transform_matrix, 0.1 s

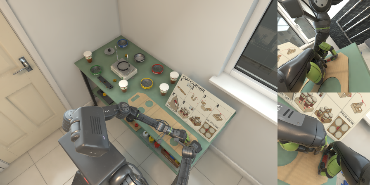R 524 -273 -4, 1 0 -100, 100 -3 1, 17, tips 17 25 106, 17 68 108, 6 45 63, -10 42 56, -22 42 51. L 523 -229 11, 22 -56 -80, -31 73 -61, 0, tips 21 -44 80, 17 -48 124, 7 -44 75, -10 -40 66, -22 -38 60. Base. Camera -13 -354 1266, 40 43 -81, 71 -70 -3
right matrix: 0.026 1.000 0.010 0.524 1.000 -0.026 0.004 -0.273 0.004 0.010 -1.000 -0.004; gripper: 0.017; thumb: 0.017 0.025 0.106; index: 0.017 0.068 0.108; middle: 0.006 0.045 0.063; ring: -0.010 0.042 0.056; little: -0.022 0.042 0.051
left matrix: -0.925 -0.308 0.221 0.523 -0.379 0.734 -0.564 -0.229 0.012 -0.606 -0.796 0.011; gripper: 0.000; thumb: 0.021 -0.044 0.080; index: 0.017 -0.048 0.124; middle: 0.007 -0.044 0.075; ring: -0.010 -0.040 0.066; little: -0.022 -0.038 0.060
base: 0.000 0.000 0.000

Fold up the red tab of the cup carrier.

right matrix: 0.028 1.000 0.008 0.524 1.000 -0.028 0.002 -0.275 0.002 0.008 -1.000 -0.005; gripper: 0.001; thumb: 0.018 0.029 0.104; index: 0.018 0.062 0.105; middle: 0.006 0.044 0.063; ring: -0.010 0.043 0.056
left matrix: -0.922 -0.315 0.225 0.525 -0.387 0.746 -0.542 -0.224 0.003 -0.586 -0.810 -0.003; thumb: 0.021 -0.044 0.081; index: 0.017 -0.041 0.121; middle: 0.007 -0.044 0.074; ring: -0.010 -0.040 0.067
